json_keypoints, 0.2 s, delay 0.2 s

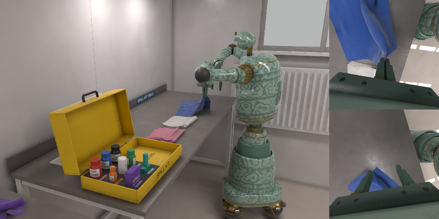R 364 -166 124, 0 0 -100, -97 23 0, 65. L 346 200 146, 0 0 -100, -100 8 0, 3. Base. Camera -260 2138 667, 41 -86 -30, -90 -43 -1
{"right": {"points": [363.4, -165.4, 243.6, 405.3, -175.6, 123.8, 322.3, -155.8, 123.4]}, "left": {"points": [345.9, 199.8, 266.2, 334.8, 200.7, 146.2, 357.4, 199.0, 146.2]}, "base": [0.0, 0.0, 0.000]}

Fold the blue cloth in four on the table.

{"right": {"points": [375.4, -150.1, 231.5, 414.3, -169.5, 111.8, 338.4, -130.6, 111.2]}, "left": {"points": [346.2, 200.0, 258.7, 336.4, 200.9, 138.7, 356.3, 199.1, 138.8]}, "base": [0.0, -0.2, 0.000]}
